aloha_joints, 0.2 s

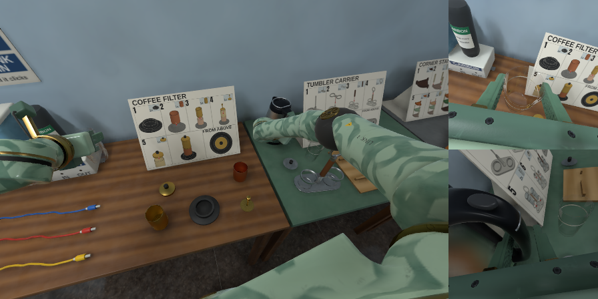R joints 70 30 -118 43 65 -84 -28, 555 -527 891, 17 -84 -52, -98 -20 -1, 33. L joints 87 47 -98 117 44 -74 -76, 566 169 1113, 82 -11 -56, -12 -99 1, 57. Torso joints 429. Base. Camera 111 -30 1464, 61 -25 -75, -38 -92 0
[1.515, 0.819, -1.705, 2.036, 0.774, -1.293, -1.325, 0.52, 1.220, 0.516, -2.057, 0.750, 1.131, -1.458, -0.481, 0.30, 0.429, 0.000, 0.000, 0.000]

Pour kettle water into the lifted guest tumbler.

[1.515, 0.820, -1.705, 2.036, 0.773, -1.293, -1.325, 0.49, 1.220, 0.517, -2.057, 0.751, 1.130, -1.456, -0.481, 0.30, 0.429, 0.000, 0.000, 0.000]
